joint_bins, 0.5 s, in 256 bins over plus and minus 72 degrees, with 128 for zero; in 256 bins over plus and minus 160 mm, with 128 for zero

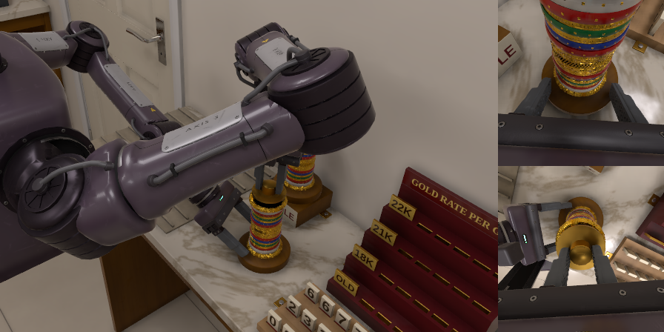R joints 124 34 -120 108 -72 23 130, 463 -147 196, 0 0 -100, 51 -86 0, 29. L joints 75 27 -112 106 -10 -24 -98, 447 -117 37, 36 -68 -64, -88 -47 -1, 77. Torso joints 758. Base. Camera -62 -659 797, 54 59 -61, 76 -65 5

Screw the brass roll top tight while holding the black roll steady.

129 128 127 128 129 129 133 50 128 128 128 128 128 128 128 179 128 128 128 128
